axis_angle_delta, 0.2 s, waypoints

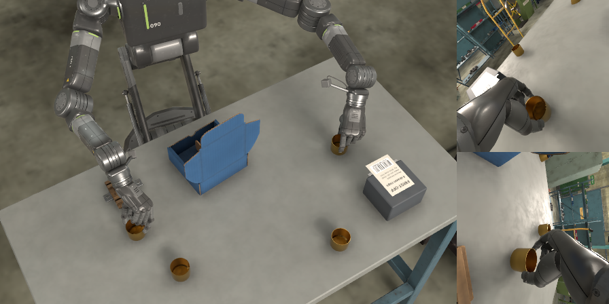R 707 -293 46, 37 -36 -86, 69 72 0, 32, tips 15 13 124, 15 76 125, 6 43 66, -10 41 58, -21 40 53. L 637 396 45, -5 -10 -99, -91 41 0, 33, tips 15 -13 124, 15 -77 126, 7 -44 65, -10 -41 58, -22 -41 53. Base. Camera 1631 -318 1634, -55 19 -81, 34 94 -1

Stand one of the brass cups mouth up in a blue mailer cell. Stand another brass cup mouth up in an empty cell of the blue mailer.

right position: 0.0 0.0 1.9; gripper: 1.7; thumb: 0.0 1.5 -0.2; index: 0.2 -1.6 -0.3; middle: 0.0 0.0 -0.2; ring: 0.0 0.0 -0.1; little: 0.0 0.1 -0.1
left position: 0.1 0.0 1.9; rotation: -0.30 -0.95 -0.01 0.1; gripper: 1.8; thumb: 0.2 -1.6 -0.2; index: 0.1 1.4 -0.2; middle: 0.0 0.0 -0.1; ring: 0.0 0.0 -0.1; little: 0.0 -0.1 -0.1
base: 0.0 0.0 0.0
